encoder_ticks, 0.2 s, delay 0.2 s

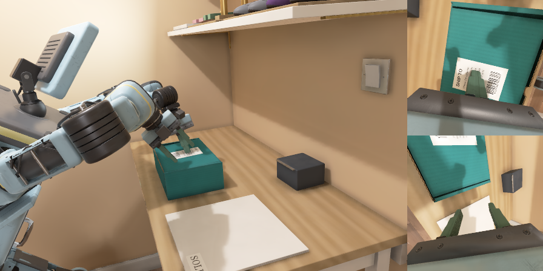R joints 151 36 -100 116 -102 81 -8, 551 -131 176, 58 -1 -82, 82 -1 58, 60. L joints 134 23 -90 86 -87 76 -29, 604 43 113, 23 -24 -94, -97 3 -25, 0. Torso joints 310. Base. Camera 374 -1034 504, 25 92 -30, 95 -29 -9
3762,2458,916,3368,884,2965,1958,60,3569,2309,1021,3030,1059,2911,1716,0,310,0,0,2048

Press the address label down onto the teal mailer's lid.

3756,2520,930,3296,976,2983,1814,60,3573,2307,1025,3026,1064,2917,1713,0,310,0,0,2048
